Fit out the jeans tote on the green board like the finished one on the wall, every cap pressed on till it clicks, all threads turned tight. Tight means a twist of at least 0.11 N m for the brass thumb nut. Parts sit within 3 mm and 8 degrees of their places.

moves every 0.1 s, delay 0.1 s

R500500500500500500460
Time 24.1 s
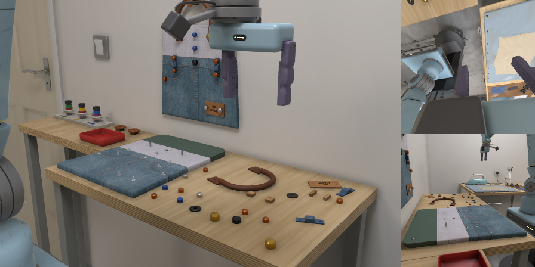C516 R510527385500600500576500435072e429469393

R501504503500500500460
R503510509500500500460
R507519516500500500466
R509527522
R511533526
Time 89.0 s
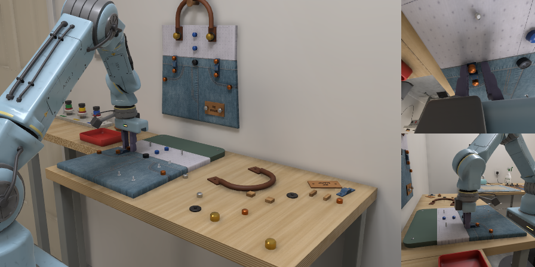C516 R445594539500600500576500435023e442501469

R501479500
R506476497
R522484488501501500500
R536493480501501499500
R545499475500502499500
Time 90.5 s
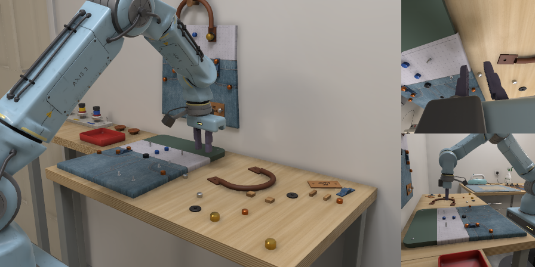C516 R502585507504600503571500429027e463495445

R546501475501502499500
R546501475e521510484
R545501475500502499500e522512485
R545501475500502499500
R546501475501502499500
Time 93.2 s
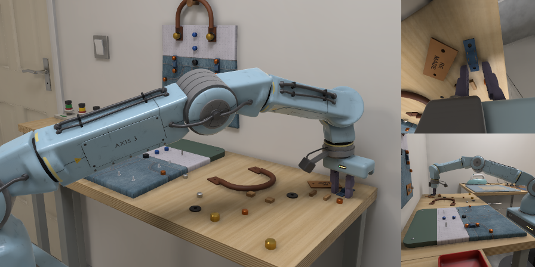C516 R579599466509599506564499423019e501537430

hold
hold
hold
R500495500
R500486500
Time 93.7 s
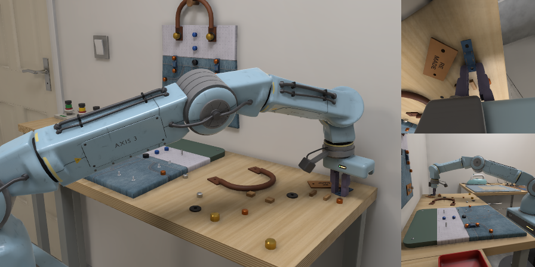C516 R579599466508599506564499423014e501537430

R494477502
R484472506
R473476510500499500500
R463488512500498500500e481457491
R457498514500498500500
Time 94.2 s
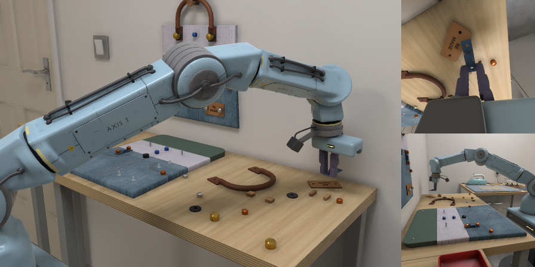C516 R570587469509599506564499423014e496525429

R453500516500498500500
R449500518500497501500
R449499517500497501500
R450500517500498500500
R449500518500498500500
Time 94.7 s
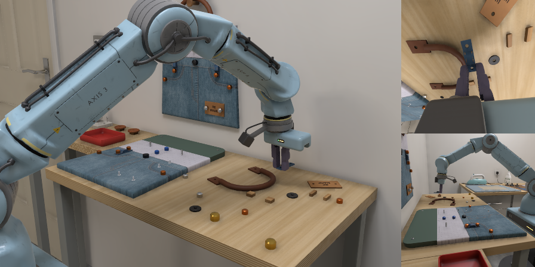C516 R544587478508599507568499426014e483505427

R449500517500498501500
R450500517500497501500
R448500518500497500500e478483506
R449500518500498500500
R451500517500498500500
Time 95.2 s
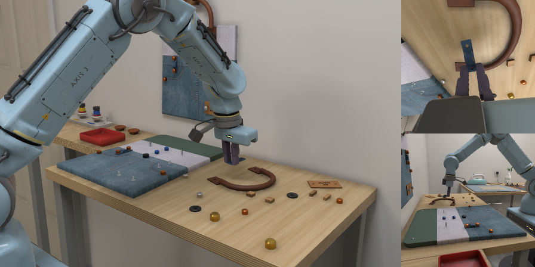C516 R515587488508599508571499430014e469493430

R449500518500497500500
R449500517
R450500517500498501500
R450499517500497501500
R452500517
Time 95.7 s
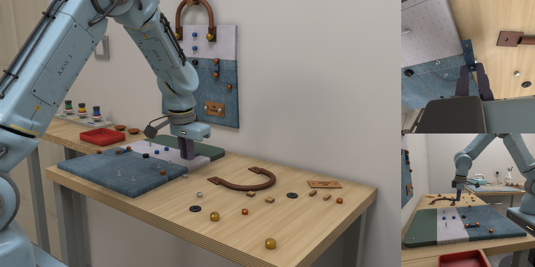C516 R487587498507599508574500433014e456486436

R459502514500498500500
R472507510
R486510505
R495508502
hold
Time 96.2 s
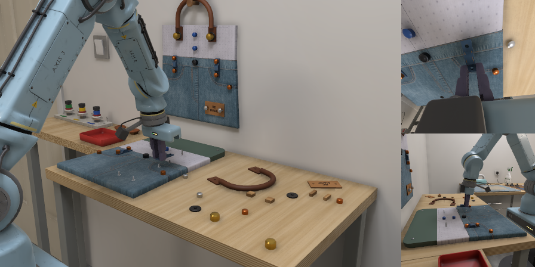C516 R471590504507599508575500434014e448485441

hold
R500500500
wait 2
R500501500
R500503500
R500505499
R500505499
R500505500
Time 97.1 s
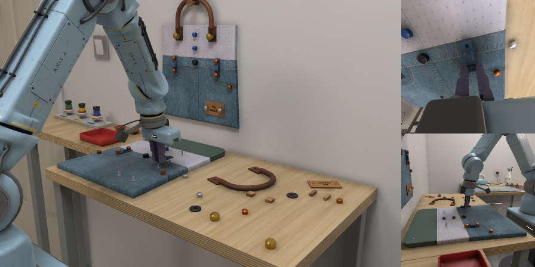C516 R471592504507599508576500434014e449485442

R500505501
R500505500
R500504500
R500504500
R500503500
